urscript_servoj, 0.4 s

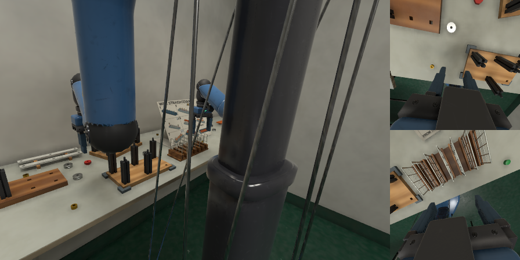R joints 10 -3 112 0 -109 -10, 406 -271 164, 0 0 -100, 0 -100 0, 94. L joints 4 -7 115 0 -108 11, 389 235 163, 1 0 -100, 25 -97 0, 45. Torso joints 820. Base. Camera -306 280 439, 77 -56 -30, -57 -82 7
servoj([0.1693, -0.0532, 1.9522, 0.0005, -1.8991, -0.1692]) # right
rq_move(0) # right
servoj([0.0643, -0.1145, 2.0124, 0.0034, -1.8926, 0.1928]) # left
rq_move(134) # left
set_torso([0.820])
set_base([0.000, 0.000, 0.0000])

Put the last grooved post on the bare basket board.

servoj([0.3490, -0.0179, 1.8970, -0.0037, -1.8710, -0.0941]) # left
set_base([0.000, 0.000, -0.0002])
